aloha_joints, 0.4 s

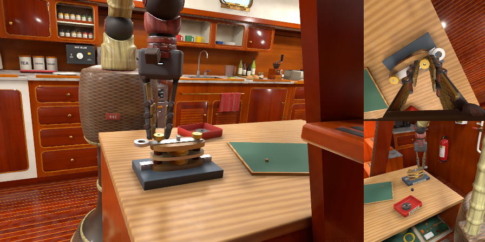R joints -16 37 24 72 0 47 -154, 690 195 118, 0 0 -100, -18 -98 0, 24. Torso joints 328. Base. Camera 1246 190 285, -96 10 -25, 9 99 6
[-0.285, 0.641, 0.422, 1.257, 0.003, 0.812, -2.680, 0.18, 0.328, 0.000, 0.000, 0.000]

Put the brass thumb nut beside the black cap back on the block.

[-0.287, 0.641, 0.426, 1.255, -0.002, 0.812, -1.701, 0.11, 0.328, 0.000, 0.000, 0.000]
